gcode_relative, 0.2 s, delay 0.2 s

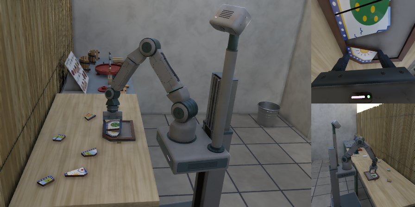R 419 -187 32, 3 31 -95, -99 10 0, 78. Base. Camera 607 1358 895, -25 -88 -40, -97 25 6

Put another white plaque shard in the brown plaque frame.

G91 G1 X0.0 Y0.0 Z0.0 A0.0 B0.0 C0.0 S92.8
